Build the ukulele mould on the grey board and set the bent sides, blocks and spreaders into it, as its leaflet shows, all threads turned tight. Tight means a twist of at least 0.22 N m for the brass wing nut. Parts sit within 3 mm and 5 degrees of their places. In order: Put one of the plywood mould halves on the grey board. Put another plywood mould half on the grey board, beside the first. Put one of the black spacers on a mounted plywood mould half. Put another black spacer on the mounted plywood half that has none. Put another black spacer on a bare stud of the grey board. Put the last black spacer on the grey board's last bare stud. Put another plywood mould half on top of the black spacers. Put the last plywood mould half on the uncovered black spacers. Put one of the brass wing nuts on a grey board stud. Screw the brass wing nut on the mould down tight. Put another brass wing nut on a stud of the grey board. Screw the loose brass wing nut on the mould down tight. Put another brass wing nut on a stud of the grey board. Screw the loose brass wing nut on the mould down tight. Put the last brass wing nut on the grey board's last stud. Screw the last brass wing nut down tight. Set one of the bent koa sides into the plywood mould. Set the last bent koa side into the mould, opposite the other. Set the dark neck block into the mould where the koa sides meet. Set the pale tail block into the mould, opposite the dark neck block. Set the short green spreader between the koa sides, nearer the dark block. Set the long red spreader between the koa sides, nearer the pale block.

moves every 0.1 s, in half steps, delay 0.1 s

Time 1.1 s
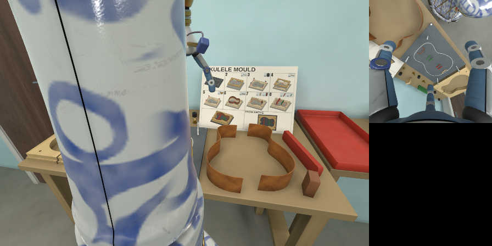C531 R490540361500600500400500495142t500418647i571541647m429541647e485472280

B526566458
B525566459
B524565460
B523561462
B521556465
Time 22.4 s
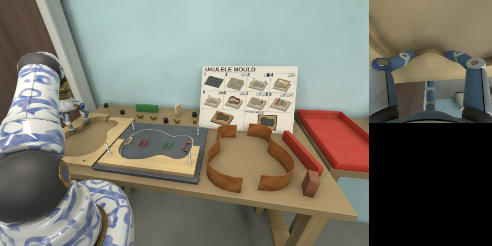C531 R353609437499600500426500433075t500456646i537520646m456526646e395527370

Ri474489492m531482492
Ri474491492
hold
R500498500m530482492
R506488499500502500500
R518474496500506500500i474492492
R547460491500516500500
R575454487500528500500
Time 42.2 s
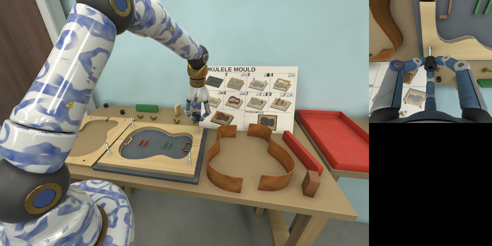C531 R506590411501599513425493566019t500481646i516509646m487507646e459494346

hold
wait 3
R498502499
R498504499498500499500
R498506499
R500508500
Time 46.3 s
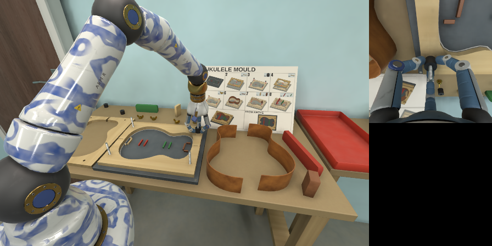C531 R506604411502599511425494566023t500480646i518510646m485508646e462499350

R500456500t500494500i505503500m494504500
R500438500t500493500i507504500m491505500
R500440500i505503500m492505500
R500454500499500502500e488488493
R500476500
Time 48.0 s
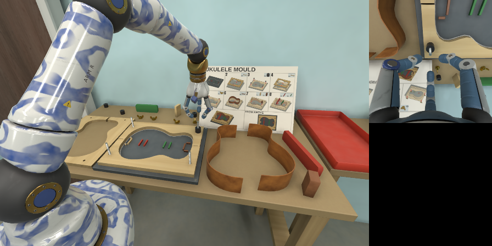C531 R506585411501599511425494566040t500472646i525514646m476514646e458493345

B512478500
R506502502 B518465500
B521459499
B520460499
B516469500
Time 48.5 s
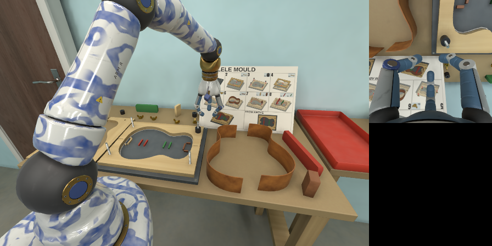C531 R522585416501599511425494566040t500472646i525514646m476514646e476493350

B509483500
hold
hold
hold
hold
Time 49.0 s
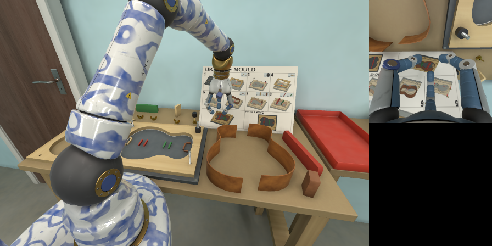C531 R529585417501599511425494566040t500472646i525514646m476514646e481493352

hold
R496484502
R491466505
R475444516
R458434528
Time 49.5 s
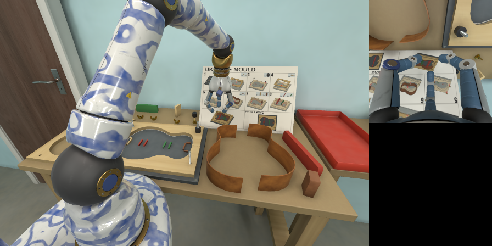C531 R527581418501599511425494566040t500472646i525514646m476514646e479492351

R434444543
R419468556500504500500
R413494567500512500500
R418516573498522499500
R433534574498538499500
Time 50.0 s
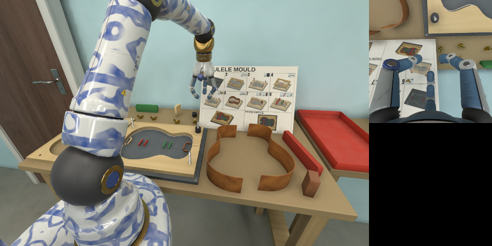C531 R511571430502599511428494569040t500472646i525514646m476514646e472491353

R450548575500550497500
R473554568502558497500
R488558561504560495500
R499558554505562494500
R505560549505562494500
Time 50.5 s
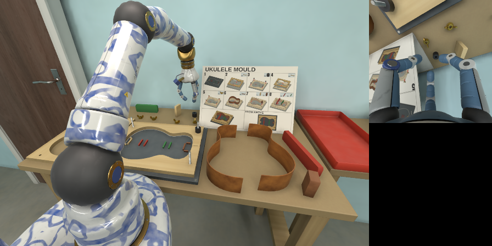C531 R500583448508599508464496593041t500472646i525514646m476514646e465504369

R507558546508560493500
R510554543508556493500
R508540532506544495500
R506526522505528496500
R503512510504514498500
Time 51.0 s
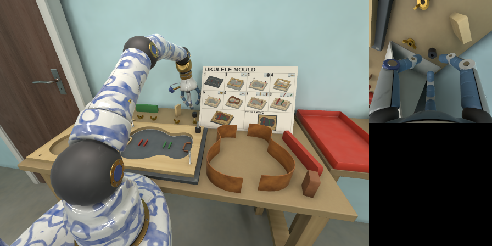C531 R501597459517598505514492599041t500472646i525514646m476514646e463522380

R500504503
hold
hold
hold
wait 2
R503498500
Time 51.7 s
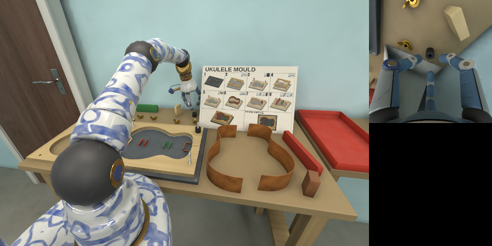C531 R502599461518598506520490598041t500472646i525514646m476514646e463524381

hold
hold
hold
R500506500
R503516500
R507528500
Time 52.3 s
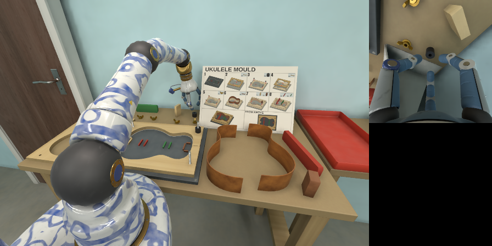C531 R502599461518598506520490598041t500472646i525514646m476514646e463524381

R509538502
R509540502
R507536500
R507532500
R504526501
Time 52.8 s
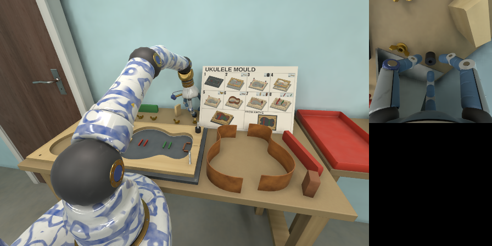C531 R504609461518598506520491598041t500472646i525514646m476514646e465530383

R504516501500500500500
R502508501
R500502500
R500502500
Rt500499501i501501501
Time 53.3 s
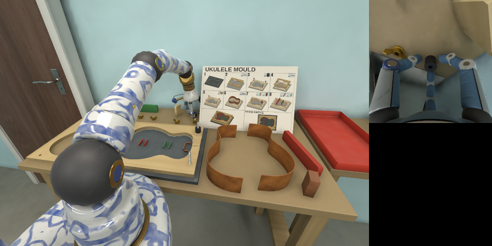C531 R505612461518598506520491598040t500472646i524514646m476514646e465531384

hold
Rt500501501i499500501m502499500
Rt500504500i496498500m504497500
Rt500505500
Rt500505500i496497500m504497500
Rt500505500i496498500m504498500
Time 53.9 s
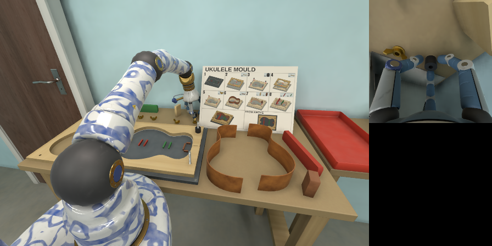C531 R505612461518598506520491598033t500476646i521512646m479512646e465531384

Rt500505500i496498500m504498500
Rt500505500i496498500m504498500
Rt500505500i496498500m504498500
Rt500502500i499499500m504498500
Rt500502499i498498499m503498499
Rt500507496i491494495m509495495
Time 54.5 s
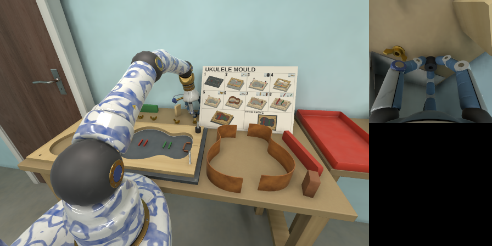C531 R505612461518598506520491598022t500481647i517510647m484510647e465531384

Rt500512495i485491492m514492492
Rt500513494i483490491m516491491
hold
Ri485490492m514491492
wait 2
R500488500
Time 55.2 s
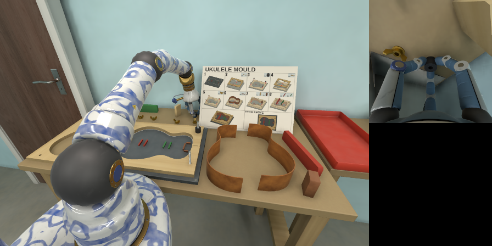C531 R505612461518598506520491598019t500482646i516510646m485509646e465531384

R500474500
R500452500
R500436500
R500424500
R500424500
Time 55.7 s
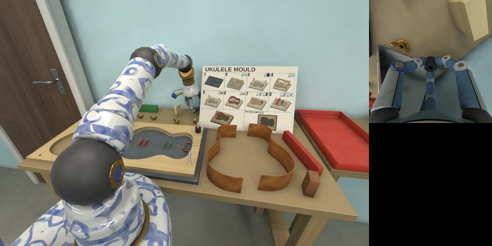C531 R505603461518598506520490598019t500482646i516510646m485509646e465527382

R500438500
R500458500
R500480500
hold
hold
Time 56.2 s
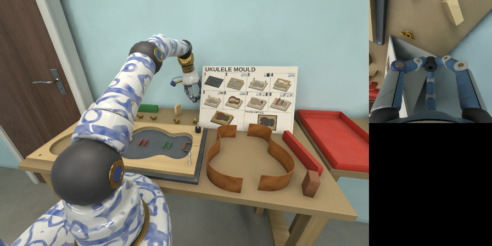C531 R505589461518598506520490598019t500482646i516510646m485509646e466524381

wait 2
B500501500
B500506500
B500514500
B500521500
B500528500
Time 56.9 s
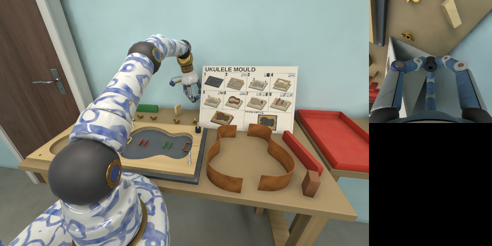C531 R501589462518598506520491598019t500482646i516510646m485509646e461524382

B500534500
B500541500
B500546500
B500551500
B499555500
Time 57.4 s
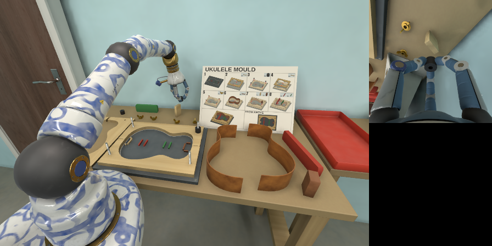C531 R484589466518598506520491598019t500482646i516510646m485509646e445524385

B499558500
B500559501
B500560501
B500560500
B500559500
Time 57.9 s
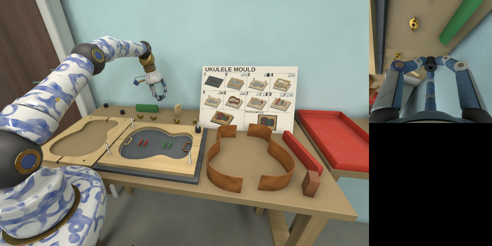C531 R454590472518598506519491598019t500482646i516510646m485509646e416524392

B500557500
Ri486489492 B499554500
R501498498 B499550500
B500546500
B500540500
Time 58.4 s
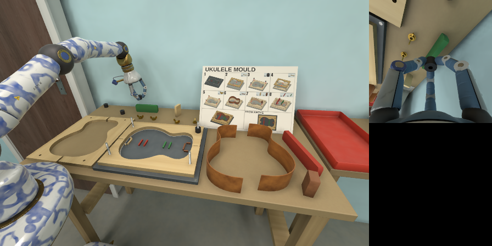C531 R426589477518598506519491598019t500482646i516509646m485509646e387524397

B500534500
B500527500
B500520500
B500513500
hold
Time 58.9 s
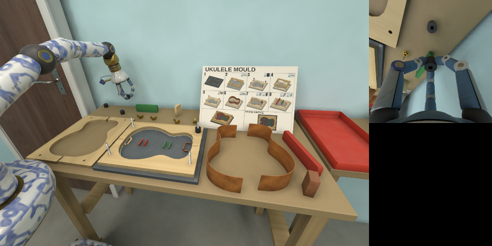C531 R410589481518598506519491598019t500482646i516509646m485509646e371524401

hold
Rm513491493
hold
hold
R511498486
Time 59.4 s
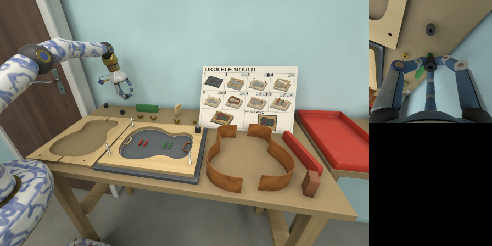C531 R408589481518598506520491598019t500482646i516509646m485508646e370524401

R526498467
R545496439
R560496415499500502500
R571494401
R575494396
